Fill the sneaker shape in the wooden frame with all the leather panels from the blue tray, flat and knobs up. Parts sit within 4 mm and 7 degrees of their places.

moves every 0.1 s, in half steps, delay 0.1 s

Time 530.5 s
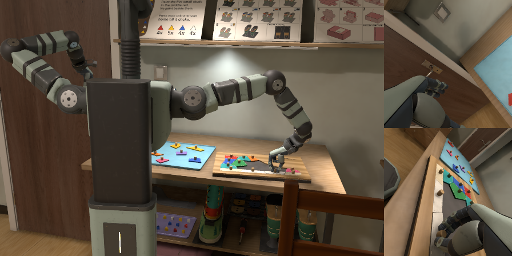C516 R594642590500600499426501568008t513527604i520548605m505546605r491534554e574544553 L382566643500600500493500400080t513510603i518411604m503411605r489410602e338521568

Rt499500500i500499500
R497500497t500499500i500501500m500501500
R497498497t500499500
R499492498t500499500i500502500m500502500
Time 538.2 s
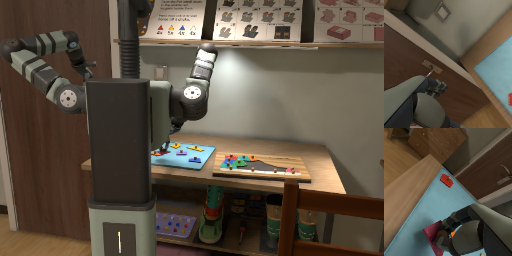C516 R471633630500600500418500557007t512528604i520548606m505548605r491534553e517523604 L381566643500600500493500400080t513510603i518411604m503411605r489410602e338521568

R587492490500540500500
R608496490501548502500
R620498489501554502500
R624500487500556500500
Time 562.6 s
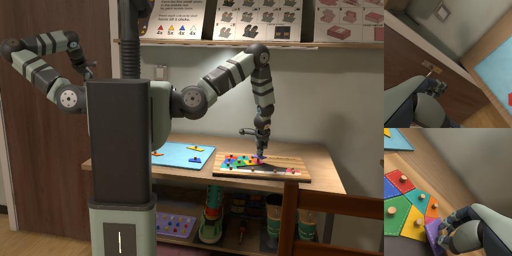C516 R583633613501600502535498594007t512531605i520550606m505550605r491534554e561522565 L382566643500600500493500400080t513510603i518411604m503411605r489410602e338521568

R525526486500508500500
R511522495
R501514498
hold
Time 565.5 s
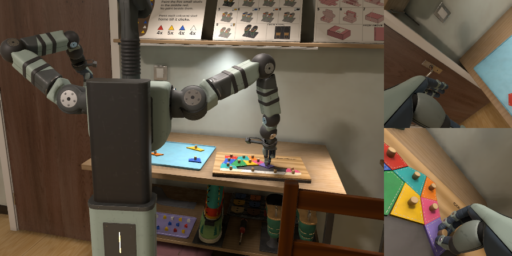C516 R590642611501600502541498591008t512530605i520550606m505550605r491534554e566531564 L382566643500600500493500400080t513510603i518411604m503411605r489410602e338521568

R499492498t500499500i500502500m500502500
R498484499i500502500m500502500
R494472502t500495500i500505500m500505500
R489464505t500494500i500506500m500506500r500500501
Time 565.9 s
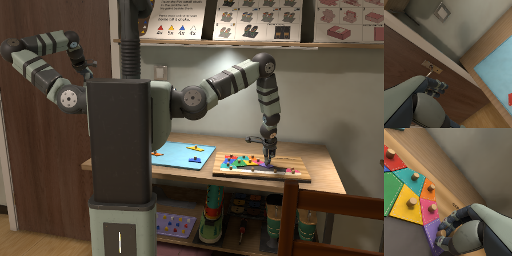C516 R590641611501600502541498591011t512528605i520551606m505551605r491534554e566530564 L382566643500600500493500400080t513510603i518411604m503411605r489410602e338521568

R472470519m500504500
R454480533i500502500
R435490549
R422496559
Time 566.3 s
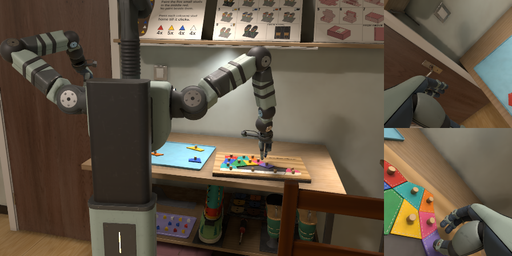C516 R585635614501600502541498591021t512523605i520557606m505556605r491534555e562524566 L382566643500600500493500400080t513510603i518411604m503411605r489410602e338521568

R412498567499498498500
R408498570
R406498570498500501500
R406498570
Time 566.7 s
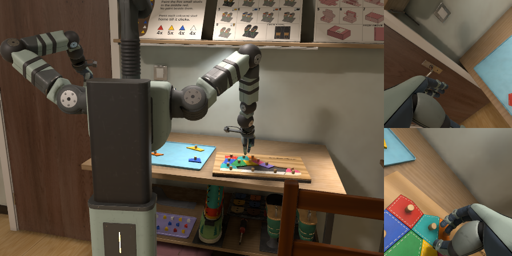C516 R568635628502600502540498592022t512523605i520557606m505556605r491534555e554522578 L382566643500600500493500400080t513510603i518411604m503411605r489410602e338521568

R406498570500498500500
R406498570
R408498570500498500500
R408500570
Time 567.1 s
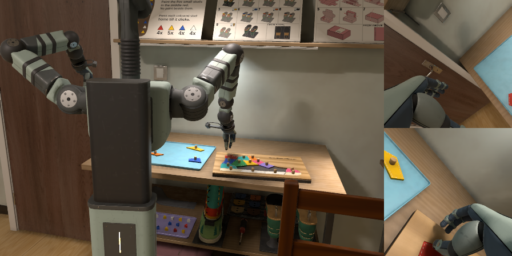C516 R545635647501600501539498592022t512523605i520557606m505556605r491534555e539523593 L381566643500600500493500400080t513510603i518411604m503411605r489410602e338521568

R409498572498500501500
R409498572e433524541
R414500566500498500500
R422504559
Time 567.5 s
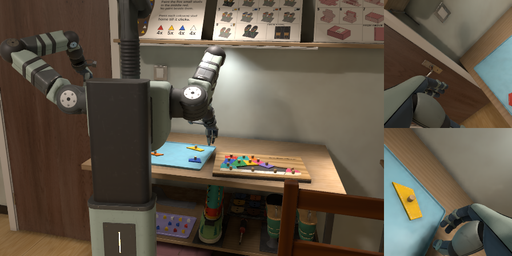C516 R525635663501600500539500592022t512523605i520557606m505556605r491534555e523526604 L381566643500600500493500400080t513510603i518411604m503411605r489410602e338521568

R439508548
R456512534
R474512518
R492508507
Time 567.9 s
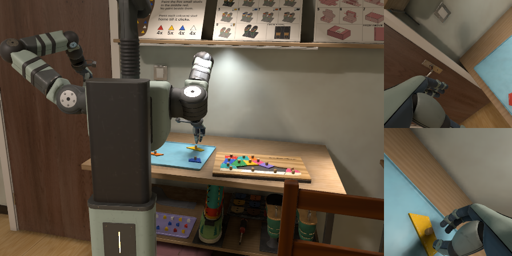C516 R510637674500600500538500592022t512523605i520557606m505556605r491534555e513533609 L381566644500600500493500400080t513510603i518411604m503411605r489410602e338521568

R501502502
hold
hold
hold
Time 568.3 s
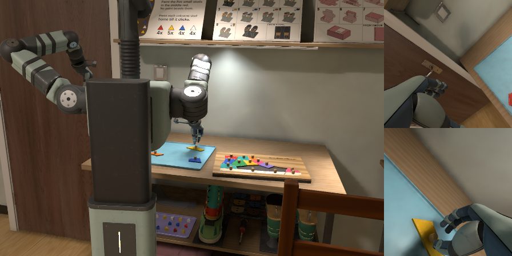C516 R509638675500600500538499592022t512523605i520557606m505556605r491534555e511534610 L381566643500600500493500400080t513510603i518411604m503411605r489410602e338521568

hold
hold
R503500497
hold
R503498497
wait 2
R505508496
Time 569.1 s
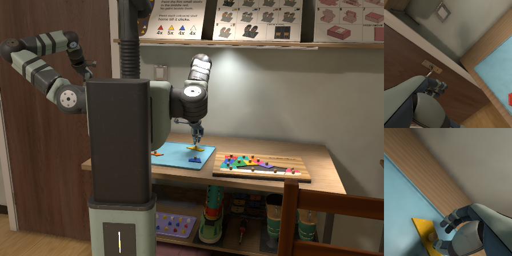C516 R509638675500600500538499592022t512523605i520557606m505556605r491534555e512534610 L381566643500600500493500400080t513510603i518411604m503411605r489410602e338521568

R506516494
R505522494
R503524497
R504522499
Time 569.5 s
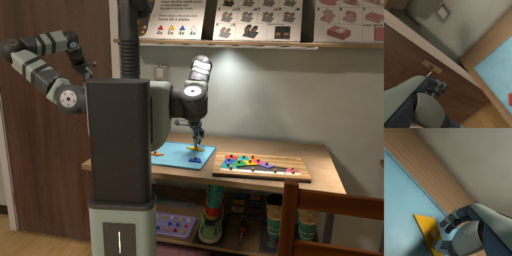C516 R510641674500600500538500592022t512523605i520557606m505556605r491534555e512536611 L381566643500600500493500400080t513510603i518411604m503411605r489410602e338521568

R501516498
R501506498
hold
hold
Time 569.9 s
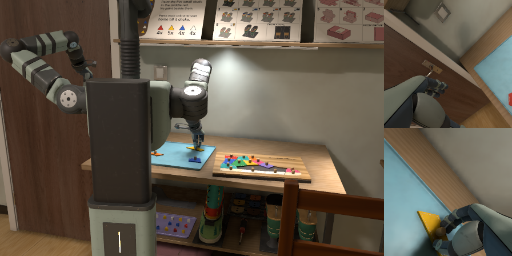C516 R510645675500600500538499592022t512523605i520557606m505556605r491534555e512539612 L381566644500600500493500400080t513510603i518411604m503411605r489410602e338521568

Rt500505500i499495500m500497500
Rt500506500i499493500m500495500
Rt500506500i500493500
Rt500506500i500493500m501495500
Rt500505500i500493500m501495500
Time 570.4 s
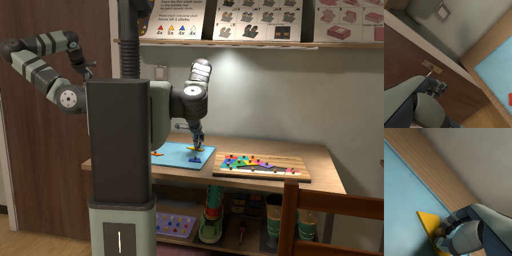C516 R510645674500600500538499592013t512527605i520552606m505553605r491534555e512539612 L381566643500600500493500400080t513510603i518411604m503411605r489410602e338521568

Rt500501500i500498499m500495500
Rm500495500
Rm500494500
Rt501505499i499496499m500499500
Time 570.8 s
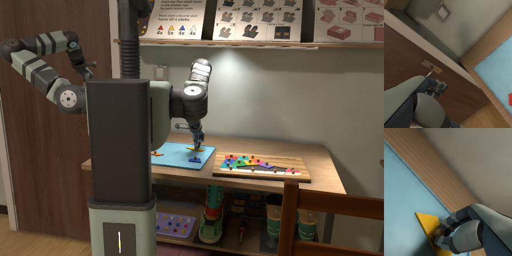C516 R510644674500600500538499592007t512528605i521549606m505547605r491534555e512539612 L381566643500600500493500400080t513510603i518411604m503411605r489410602e338521568

Rm500501499
R501496498t501505499r500500499
R501490498
R502480499
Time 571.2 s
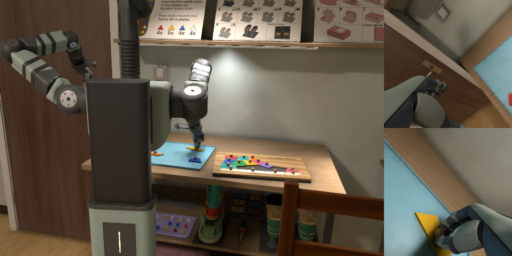C516 R510644674500600500538499592005t512529605i520549606m505546605r491534555e512539612 L381566643500600500493500400080t513510603i518411604m503411605r489410602e338521568

R502470499r500501499
R501472498
hold
hold
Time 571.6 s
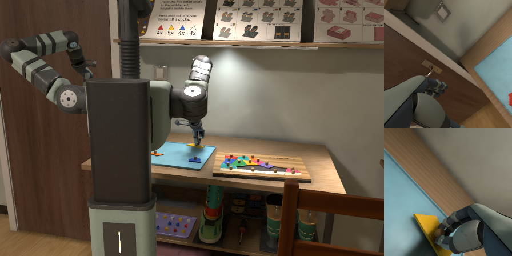C516 R510639674500600500538499592006t512529605i520549606m506546605r491534554e512535610 L381566643500600500493500400080t513510603i518411604m503411605r489410602e338521568

hold
hold
hold
R501490498
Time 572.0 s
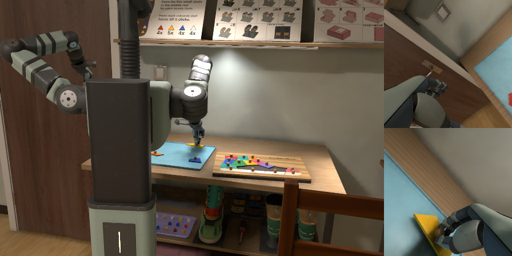C516 R510639675500600500538499592006t512529605i520549606m506546605r491534553e512535610 L381566644500600500493500400080t513510603i518411604m503411605r489410602e338521568

R501482498
R505474494
R513468488500498500500
R529472472500494500500
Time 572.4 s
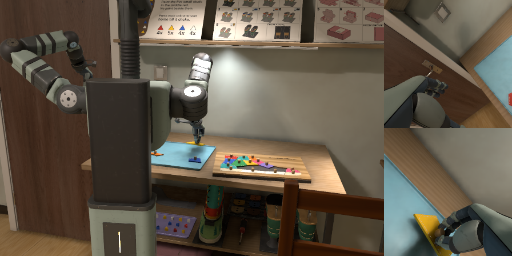C516 R511636674500600501538499592006t512529605i520549606m506546605r491535553e513532609 L381566643500600500493500400080t513510603i518411604m503411605r489410602e338521568

R547482456501492502500
R569492439501490502500
R582498427501488502500
R591498420501486502500
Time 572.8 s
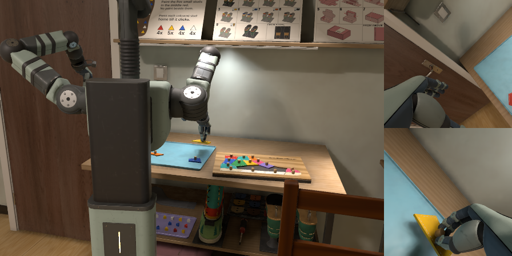C516 R520632666500600501533499594006t512529605i520549606m506546605r491535553e522525604 L381566643500600500493500400080t513510603i518411604m503411605r489410602e338521568

R594498417500484500500
R593500415501484502500
R593500415501484502500
R595498414501484502500
